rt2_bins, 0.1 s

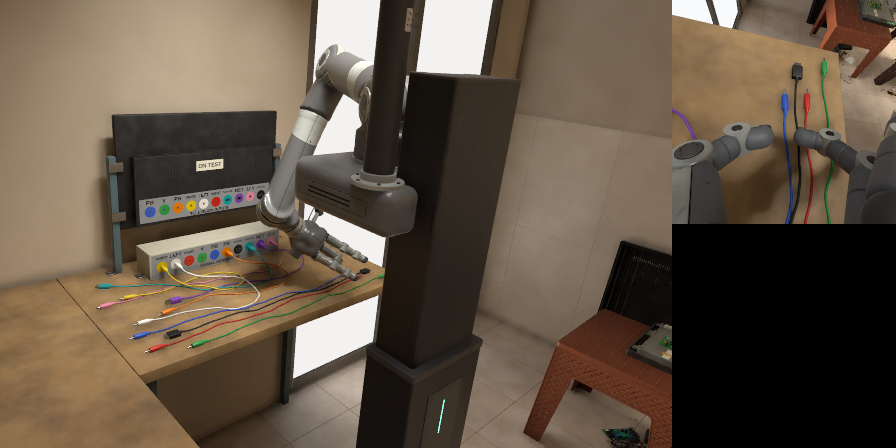R 413 -193 60, -5 -71 -70, -99 -7 15, 21, tips 0 -23 158, 30 122 159, 0 21 160, -30 125 157. Base. Camera -623 775 675, 69 -65 -33, -66 -74 8

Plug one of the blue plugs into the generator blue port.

0 128 127 127 128 128 128 220 128 128 128 128 128 128 128 128 128 128 128 128 128 128 128
